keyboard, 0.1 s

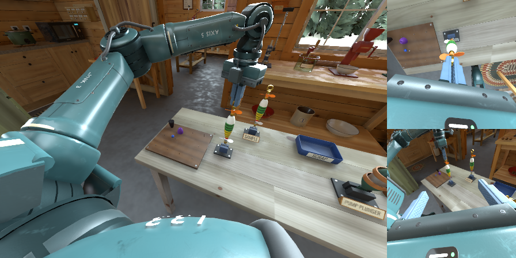R 393 109 0, -44 28 85, 88 -3 47, 110. L 141 219 388, 0 100 0, 68 0 -73, 4. Base. Head 28 41. Camera 473, 0 66 75, 100 0 0

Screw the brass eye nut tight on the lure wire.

L> e12 x4
